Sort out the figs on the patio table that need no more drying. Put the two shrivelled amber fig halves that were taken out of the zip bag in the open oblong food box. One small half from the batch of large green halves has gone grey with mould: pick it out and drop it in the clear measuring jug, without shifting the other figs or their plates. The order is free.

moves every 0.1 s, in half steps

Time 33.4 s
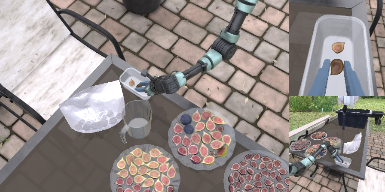C561 R477857454447575540560500580025e568819476

hold
R500500500500500500507
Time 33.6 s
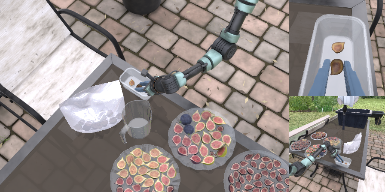C561 R477857454447575540560500580025e568819476

hold
hold
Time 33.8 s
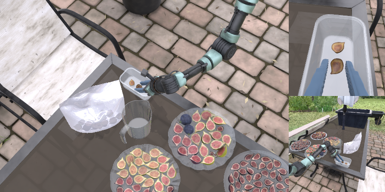C561 R477857454447575540560500580032e568819476

hold
hold
hold
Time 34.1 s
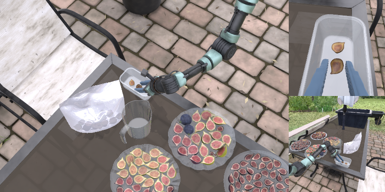C561 R477857454447575540560500580032e568819476

R504484496
R509466493
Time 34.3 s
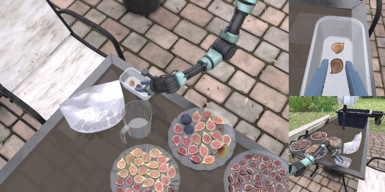C561 R477855453447575540560500580032e568819476

R518442486
R524424480
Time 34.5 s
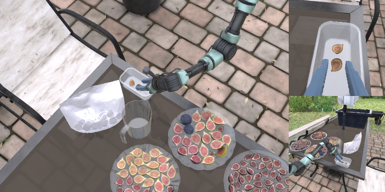C561 R479850452447575540560500580032e568818475

R531422475500496500500
R533434471502492500500
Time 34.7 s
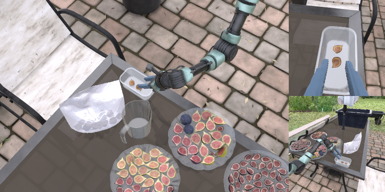C561 R482841450446575539559501581032e569817473

R527456471502480502500
R521476472500470504500
